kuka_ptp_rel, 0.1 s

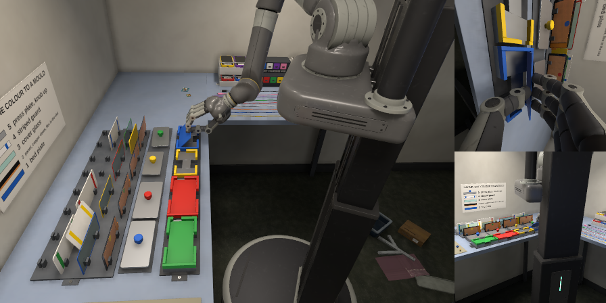R joints 59 73 15 119 -48 -49 -7, 522 -153 71, 72 30 -63, 59 22 78, 0, tips 0 -10 176, 30 10 178, 0 11 178, -30 12 178. Torso joints 989. Base. Camera 82 784 712, 24 -77 -59, -95 -32 4

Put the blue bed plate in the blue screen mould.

PTP_REL {A1 -1.01, A2 -0.77, A3 -0.23, A4 0.27, A5 0.99, A6 1.34, A7 -0.36}
SET_thumb({thumb_x 0.0, thumb_y -5.1, thumb_z 2.5})
SET_index({index_x 0.0, index_y 3.8, index_z 1.8})
SET_middle({middle_x 0.0, middle_y 2.3, middle_z 1.2})
SET_ring({ring_x 0.0, ring_y 2.9, ring_z 1.4})
